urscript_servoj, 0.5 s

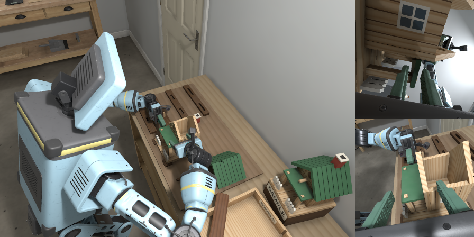R joints 69 77 -47 123 -57 45 -48, 438 -211 1038, 25 85 -47, 96 -28 1, 76. L joints 71 22 -58 78 -41 63 2, 476 -39 958, -29 -96 0, -1 0 100, 22. Torso joints 436. Base. Camera -25 -730 1923, 45 52 -73, 75 -66 0
servoj([1.1965, 1.3363, -0.8143, 2.1446, -1.0010, 0.7774, -0.8455]) # right
rq_move(79) # right
servoj([1.2313, 0.3926, -1.0149, 1.3655, -0.7223, 1.1018, 0.0288]) # left
rq_move(203) # left
set_torso([0.436])
set_base([0.000, 0.000, 0.0000])

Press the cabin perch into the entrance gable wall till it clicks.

servoj([1.1969, 1.3361, -0.8146, 2.1453, -1.0022, 0.7773, -0.8439]) # right
servoj([1.3758, 0.4150, -0.9713, 1.1882, -0.8155, 1.4125, -0.3182]) # left
rq_move(186) # left
